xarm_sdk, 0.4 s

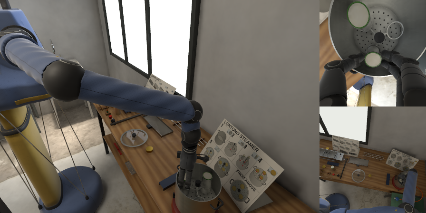R 647 -888 194, 0 1 -100, -69 -72 -1, 46, tips 0 -35 177, 15 33 179, -15 33 179. Base. Camera 296 -1335 916, 38 77 -51, 90 -44 -1
arm.set_servo_cartesian([646.6, -888.2, 193.9, -179.6, 0.4, -43.8])
arm.set_gripper_position(258)
arm.move_thumb(0.0, -35.4, 176.9)
arm.move_index(15.2, 33.3, 178.8)
arm.move_middle(-15.2, 33.4, 178.6)
base.move(0.0, 0.0, 0.0)

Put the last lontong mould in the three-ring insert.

arm.set_servo_cartesian([648.2, -864.2, 260.0, -179.2, -0.1, -42.3])
arm.set_gripper_position(337)
arm.move_thumb(0.0, -42.2, 176.9)
arm.move_index(15.2, 41.3, 177.8)
arm.move_middle(-15.2, 40.7, 178.6)
